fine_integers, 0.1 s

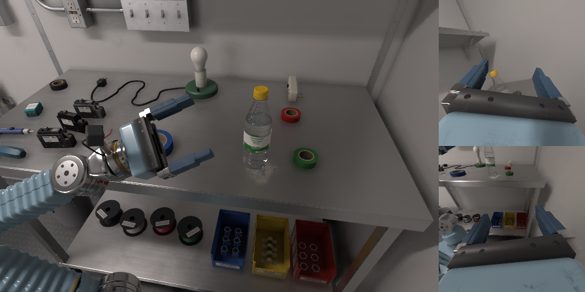R 241 -292 971, 65 73 -21, 76 -63 17, 94. L 320 188 1119, 87 -38 32, -18 -84 -51, 94. Camera 156 -131 1382, 42 63 -65, 82 -57 -3
24092,-29190,97136,-18921,-10522,-16582,9400,32008,18813,111855,-15549,8222,-24487,9400

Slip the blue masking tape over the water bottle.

24088,-29190,97139,-18918,-10523,-16575,9400,34232,24701,115483,-14597,5419,-22695,9400
